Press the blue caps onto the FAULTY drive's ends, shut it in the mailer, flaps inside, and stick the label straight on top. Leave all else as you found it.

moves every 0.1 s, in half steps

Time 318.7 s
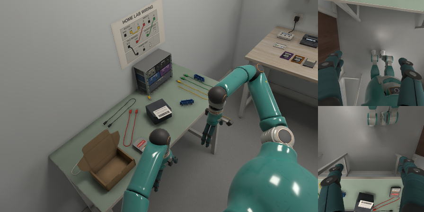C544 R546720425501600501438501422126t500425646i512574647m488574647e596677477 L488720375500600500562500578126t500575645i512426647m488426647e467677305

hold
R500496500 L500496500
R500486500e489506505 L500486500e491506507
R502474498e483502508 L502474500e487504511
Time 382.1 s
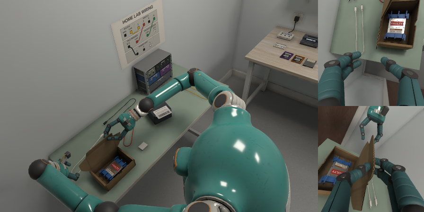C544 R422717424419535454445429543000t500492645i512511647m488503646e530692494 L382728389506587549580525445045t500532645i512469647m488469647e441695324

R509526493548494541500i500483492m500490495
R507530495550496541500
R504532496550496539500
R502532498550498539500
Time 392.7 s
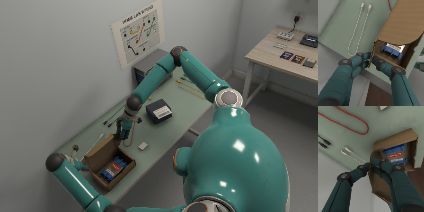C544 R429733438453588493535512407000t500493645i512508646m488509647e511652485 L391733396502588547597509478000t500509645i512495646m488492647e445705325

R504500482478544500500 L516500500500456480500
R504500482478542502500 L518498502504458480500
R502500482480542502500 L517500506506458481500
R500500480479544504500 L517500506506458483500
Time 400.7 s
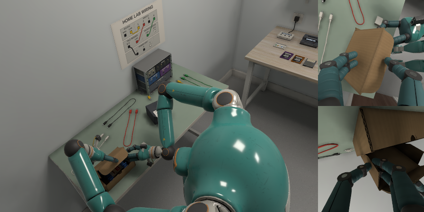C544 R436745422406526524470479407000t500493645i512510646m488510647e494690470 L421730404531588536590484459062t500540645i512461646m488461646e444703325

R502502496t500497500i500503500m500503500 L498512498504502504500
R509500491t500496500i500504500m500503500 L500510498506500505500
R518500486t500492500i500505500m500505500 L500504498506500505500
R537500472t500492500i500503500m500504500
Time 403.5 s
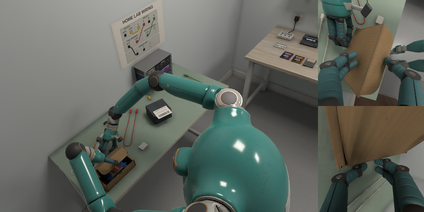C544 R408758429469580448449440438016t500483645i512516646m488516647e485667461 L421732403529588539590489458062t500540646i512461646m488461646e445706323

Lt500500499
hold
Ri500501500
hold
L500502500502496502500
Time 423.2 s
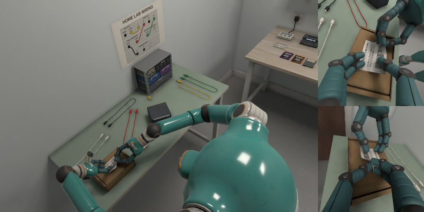C544 R429747412420551467445463575000t500496644i512507646m488510644e544725460 L414747405545569556585485450029t500524646i512477646m488479646e439716319

hold
hold
R498502504498498496500t500509495i500492496m500493497 L500500498498500500500m500496502
R495502506497496492500t500501500i500499500m500499500 L499494494500500504500
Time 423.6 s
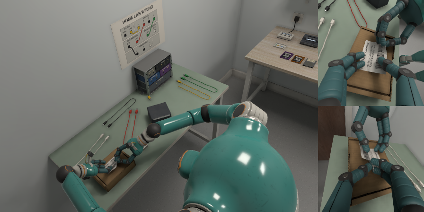C544 R429747412421551466445464575000t500496644i512507646m488510644e543724460 L414747405545570556585485450029t500524646i512477646m488478646e439716319

R491500509494494481500t500498500i500501500m500502500 L492492477508500519500
R487500511493492473500t500497500i500503500m500503500 L488494461519500532500
R487500511491488467500t500497499i500504499m500504500 L488504457520500536500m500500499
R487502509490488465500t500492500i500505500m500506501 L490514463517502530500m500501499
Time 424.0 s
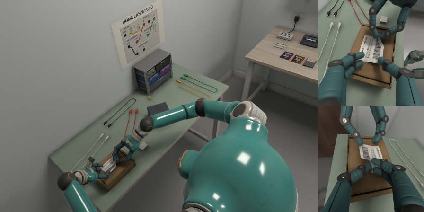C544 R427748413434563459435479573002t500492645i512510646m488512644e536715463 L412746398530571563586507450031t500524646i512477646m488476647e442723306

R489502507489490469500t500491500m500508501 L494516479510502517500
R492504503489490473500t500491501i500503501m500507502 L499516494m500501500
R496504502492492479500t500493501 L500512500
R498504498495496487500m500501502 L500510500
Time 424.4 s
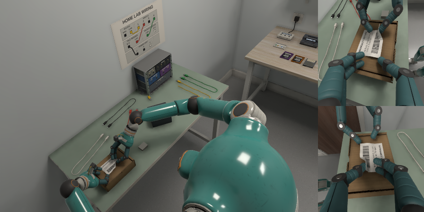C544 R425748414450571450427498569016t500483645i512513647m488518645e527709461 L411749395525570567585517450030t500524646i512477646m488477646e444725302

R500506498499498494500t500499500i500501500m500498501
hold
Rm500497501
Rt500507498i500494498m500496499
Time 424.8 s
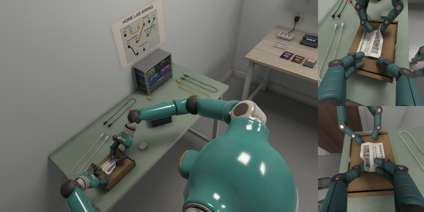C544 R425747414452572449427500568017t500481645i512514647m488517646e526709461 L411749395525570567585517450030t500524646i512477646m488477646e444726302

Rt500511496i500491497m500494498
R498508498t500505498i500497499m500498499
R498506498t500491501i500511501m500507501
R498504498t500482503i500520502m500513502
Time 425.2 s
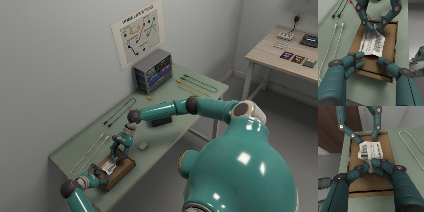C544 R425748414453572449427500568009t500487643i512511645m488516645e526709460 L411749395525570567585517450030t500524646i512477646m488477646e444726302

Rt500481503i500518502m500515502
R498504496t500485501m500514501
R500504496t500489500i500505500m500515502
R503504494t500491500m500514502
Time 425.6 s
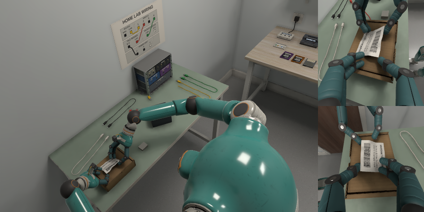C544 R425748413453572449427500568042t500468646i512528647m488526645e526709460 L411749395525570567585517450030t500524646i512477646m488477646e444726302

R502504496t500500501m500511502
R502506496t500504500 Lm500501501
R502506496
R507506489
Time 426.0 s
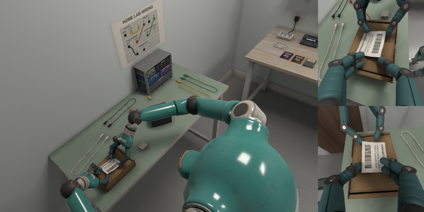C544 R426747412453572449427500568045t500468646i512529647m488532646e526709461 L411749395525570567585517450030t500524646i512477646m488477647e444726302

R512506479m500504502
R517506472t500501500m500501501
R521506470m500497501
R521506472m500493500 Lm500500501
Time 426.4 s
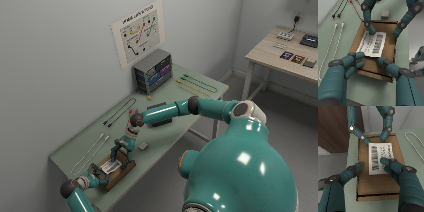C544 R429747408452572449427500568048t500470646i512529647m488540648e528710461 L410749395525570567585518450030t500524646i512477646m488477647e444726302

R513506473m500490499
R491506469m500489499
R472504459m500490499
R460504456m500492499
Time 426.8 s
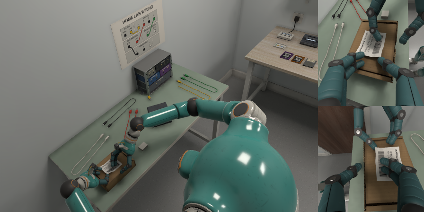C544 R428748401453572449427500568043t500470646i512529647m488530647e525711459 L410749395525570567585518450030t500524646i512477646m488477647e444726302

R460504464
R459502490
R460502518m500501500
R462504532m500506502
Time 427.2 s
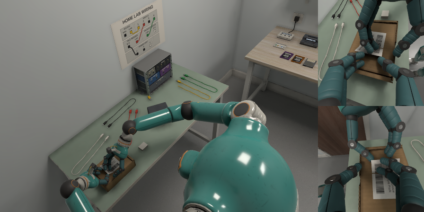C544 R420748398453572449427500568038t500470646i512529647m488520644e518710453 L411748395525570567585518450030t500524646i512477646m488477647e444726302

R468506539m500509503
R490504541m500510503 Lm500499500
R513504546i500504501m500512503 Lm500499500
R531506549m500510502 Lt500501500i500502500
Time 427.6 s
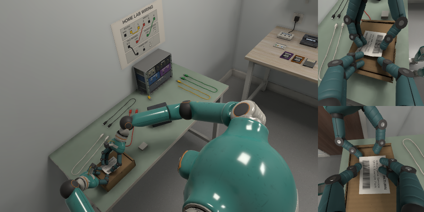C544 R418747406453572449427500568040t500470646i512528647m488526646e518709453 L410749395525570567585517450030t500524646i512476646m488477647e444726302

R540506544i500501500m500509502 Lt500501500
R527506507
R509508467
R499508454m500501500 Lt500501500
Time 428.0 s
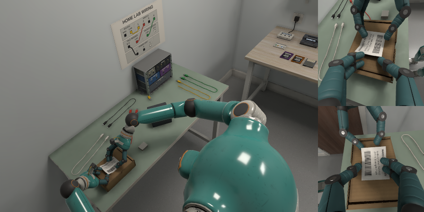C544 R423747408452572449427499568046t500470646i512529647m488535648e523710457 L411749395525570567585517450030t500524645i512477647m488477646e444726302

R496506463m500498500
R498506480m500496500
Rm500495500
Rm500494500
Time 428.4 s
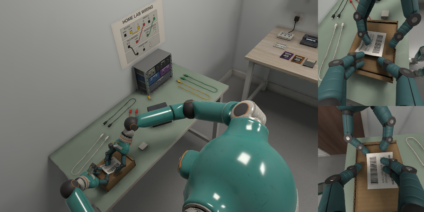C544 R422747403452572450427499568045t500470646i512529647m488535647e521711455 L411749395525570567585517450030t500524645i512477647m488477646e444726302

Rm500493499
Rm500492499
Rm500491499 L498504498
Rm500490499 L497500494
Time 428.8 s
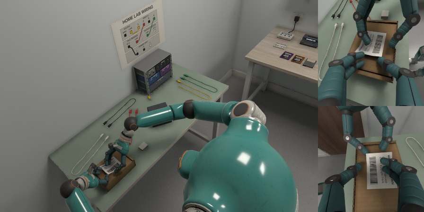C544 R422747403452572449427499568045t500470646i512529647m488533647e521711455 L410749395525570567585517450030t500524645i512477647m488477646e444726302

Rm500490499 L489498487
Rm500492499 L484498482
L486502482
Rm500497499 L491506489
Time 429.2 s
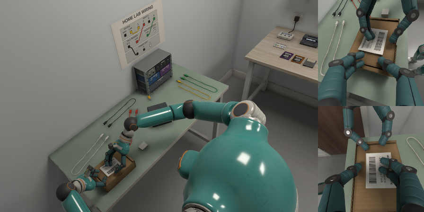C544 R422748403453572449427500568040t500470646i512529647m488525646e521711455 L408748392526570566585516450031t500525645i512477647m488477647e443725300

Rm500499499 L494508495t500499500
L498508498
Rm500502500
Rm500503501
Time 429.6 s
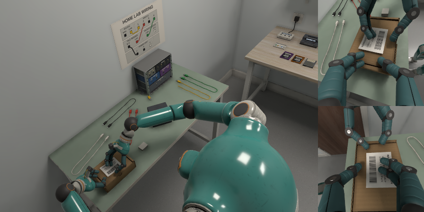C544 R422748403453572449427500568040t500470646i512529647m488524645e521711455 L407749392526570567585517450030t500524645i512477647m488477647e443725300

Rm500504501
Rm500504501
R496502500m500505502
R486504497m500506502
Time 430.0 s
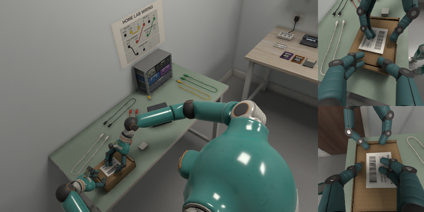C544 R422748403453572449427500568040t500470646i512529647m488525646e521711455 L408749392525570567585517450030t500524645i512477647m488477647e443725300

R477504494m500506502
R467506491m500506501
R461506490m500507502
R463506492m500508502 Lm500501499
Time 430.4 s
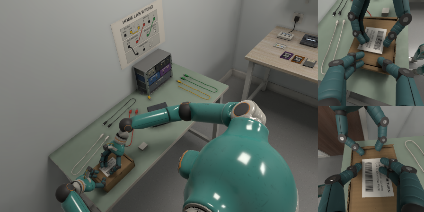C544 R416748402453572449427500568040t500470646i512529647m488525645e516709451 L407749391525570567585517450030t500524645i512477647m488475647e443724300

R469506493
R481506490m500510503
R495506493m500509502 L504506504
R507504487 Lt500501500m500504500
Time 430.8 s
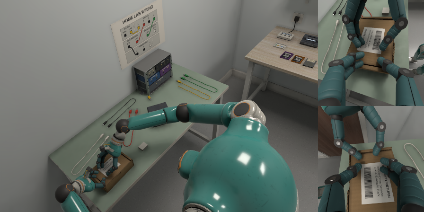C544 R413747400452572449427500568043t500470646i512529647m488530647e513708448 L407749391525570566585517450031t500524645i512477647m488475646e443724300

R518504480
R527504473 Lm500505500
R531506469m500499500
R533504469m500496500
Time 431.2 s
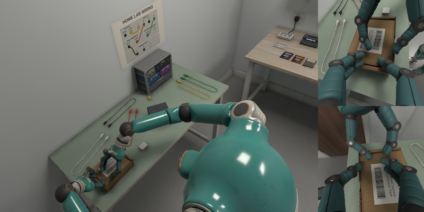C544 R418747395452572450427499568047t500470646i512529647m488539648e516710450 L407749391525570567585517450031t500524645i512477647m488476646e443724300

R531504473m500493499 Lm500505500
R524502478m500492499
R516502486m500492499
R507502493m500493499 Lm500505500
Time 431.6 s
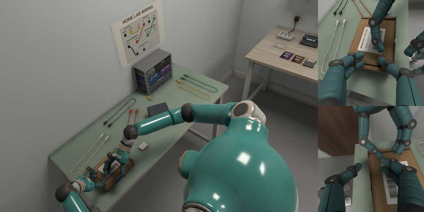C544 R423748391452572449427500568043t500470646i512529647m488531647e518712451 L407749391525570567585517450030t500525645i512477647m488477646e443724300

hold
hold
R498502502m500499500
R496504504m500501500
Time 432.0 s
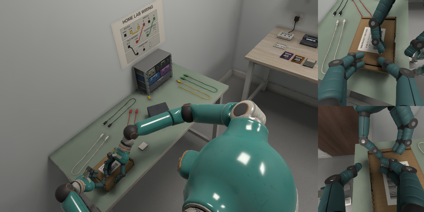C544 R423748391453572449427500568041t500470646i512529647m488527646e518712451 L407749391525570567585517450030t500525645i512477647m488478647e443724300

R493506505 Lm500503500
R487506505m500503501
R487506505m500505501
R494504503m500508502 Lm500503500
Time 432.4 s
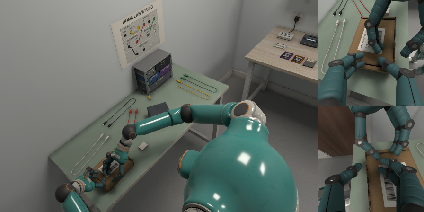C544 R421748391452572449427500568040t500470646i512529647m488523645e518712450 L407749391525570567585517450030t500525645i512477647m488477647e443724300

R505506511m500509502
R516506522m500510502
R525506531m500509502
R530508537
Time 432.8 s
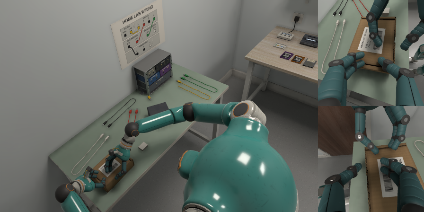C544 R424748395452571449427500568043t500470646i512529647m488530647e521713453 L407749391525570567585517450030t500525645i512477647m488478647e443724300

R530508537 Lm500502500
R530508539
R525506533
R518506522m500502501 Lm500502499
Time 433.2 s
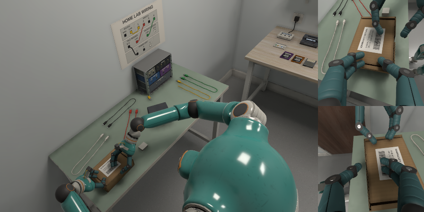C544 R430748402452571449427499568044t500470646i512529647m488533647e527713458 L407749391525570567585517450030t500525645i512477647m488478647e443724300

R509506511m500501501
Rm500500501
Rm500499500 Lm500501500
Rm500498500
hold
R502502502m500497500 L502502502
R502494502 L502492502
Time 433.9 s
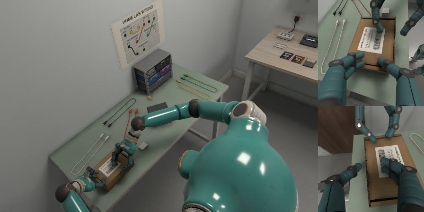C544 R430748403452572449427500568044t500470646i512529647m488532647e528713459 L407749391525570566585517450030t500524645i512477647m488477646e443724300

R504472502m500496499 L502470498
R508444503 L501440492m500500501
R523434508m500499499 L499428472m500499500
R548438517 L498434443m500499500
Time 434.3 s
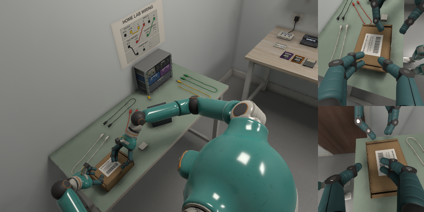C544 R433738404452572449427500568042t500470646i512529647m488528647e529709462 L407738389525570566585516450030t500524645i512477647m488478647e441721298

R570446525 L495450429
R579456528 L496466437
R572466526 L498480460
R556476520
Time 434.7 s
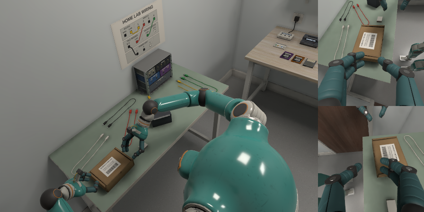C544 R448728410452572450427500568042t500470646i512529647m488529646e541706471 L407730376525570566585516450030t500524645i512477647m488477647e440719289

R535486514
R515496506
L500502500
hold
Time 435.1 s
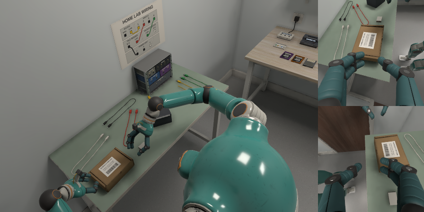C544 R453726411453572449427500568042t500470646i512529647m488529646e545705474 L406730376526570566585516450030t500524645i512477647m488477647e440718289

R498500500
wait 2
R498500500 L498502500
hold
L500502500
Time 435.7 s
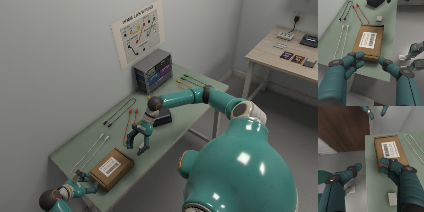C544 R453726411453572449427500568042t500470646i512529647m488529646e545705473 L406730376526570566585516450030t500524645i512477647m488477647e440718289

hold
hold
hold
hold
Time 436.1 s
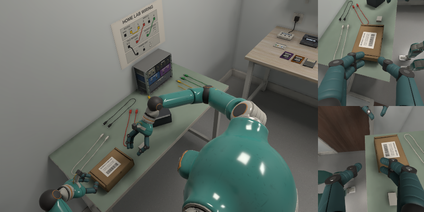C544 R453726411453572449427500568042t500470646i512529647m488529646e545705473 L406730376526570566585516450030t500524645i512477647m488477647e440719289

hold
hold
hold
hold
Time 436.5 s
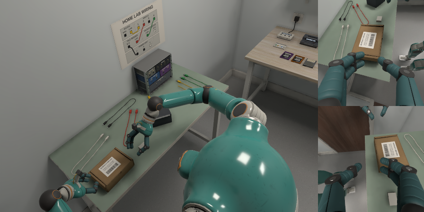C544 R453726411453572449427500568042t500470646i512529647m488529646e545705473 L406730376526570566585516450030t500524645i512477647m488477647e440719289

done
